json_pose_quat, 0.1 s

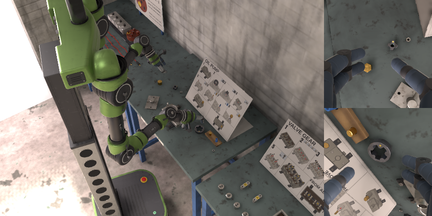R 483 -39 946, 41 19 -89, -90 23 -37, 68, tips 0 -43 145, 12 42 147, -12 42 147. L 442 381 1034, 48 14 -87, -2 -99 -17, 38, tips 0 28 146, 12 -27 147, -12 -27 147. Base. Camera 36 -1225 2517, 15 65 -75, 95 -30 -8
{"right": {"position": [0.483, -0.039, 0.946], "rotation": [0.226, -0.619, 0.750, -0.061], "gripper": 0.068, "thumb": [0.000, -0.043, 0.145], "index": [0.012, 0.042, 0.147], "middle": [-0.012, 0.042, 0.147]}, "left": {"position": [0.442, 0.381, 1.034], "rotation": [0.080, -0.966, 0.031, -0.245], "gripper": 0.038, "thumb": [0.000, 0.028, 0.146], "index": [0.012, -0.027, 0.147], "middle": [-0.012, -0.027, 0.147]}, "base": [0.000, 0.000, 0.000]}

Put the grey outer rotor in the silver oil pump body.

{"right": {"position": [0.488, -0.036, 0.941], "rotation": [0.200, -0.623, 0.754, -0.056], "index": [0.012, 0.041, 0.147]}, "left": {"rotation": [0.080, -0.965, 0.031, -0.246]}}
